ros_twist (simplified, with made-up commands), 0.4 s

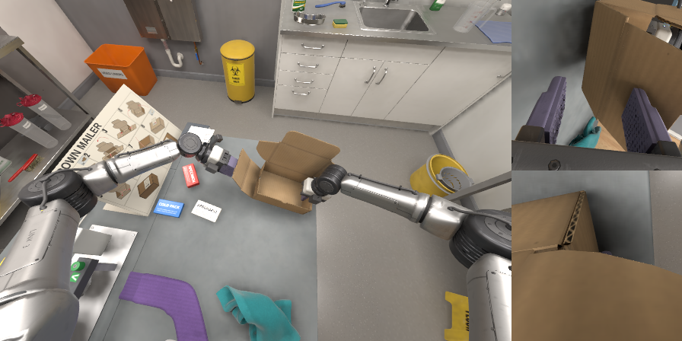R 517 -129 25, 0 23 -97, -3 -97 -23, 9. L 527 162 123, -3 -84 -54, -1 -54 84, 56. Base. Camera 225 14 693, 48 10 -87, 21 -98 0

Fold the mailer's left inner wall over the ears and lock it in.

right_twist: {linear: {x: 0.000, y: 0.010, z: -0.003}, angular: {x: -0.45, y: 0.01, z: 0.00}}
right_gripper: {position: 0.004}
left_twist: {linear: {x: -0.004, y: -0.140, z: -0.073}, angular: {x: 0.32, y: -0.01, z: 0.00}}
left_gripper: {position: 0.056}
cmd_vel: {linear: {x: 0.000, y: 0.000}, angular: {z: 0.000}}
